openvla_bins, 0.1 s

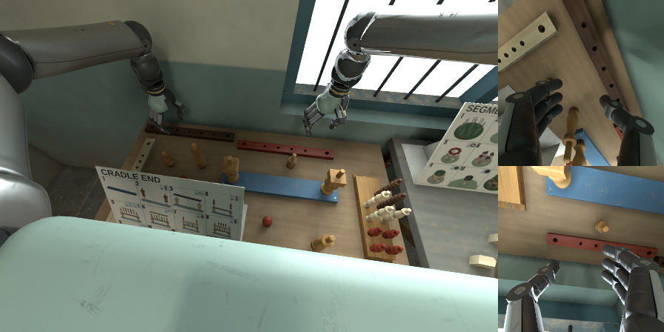R 251 -140 670, -1 50 87, -100 7 -5, 66, tips 0 -43 145, 23 41 147, 0 41 147, -23 40 147. L -304 -174 760, -1 51 86, 66 -64 39, 57, tips 0 39 145, 23 -37 147, 0 -37 147, -23 -36 146. Base. Head 8 60. Camera 1446, 0 -50 -87

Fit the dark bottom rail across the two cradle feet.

128 128 128 128 128 128 135 128 128 128 128 128 128 128 128 128 128 128 128 130 128 135 128 121 115 117 128 128 128 128 128 128 128 128 128 128 128 128 128 128 128 128 128
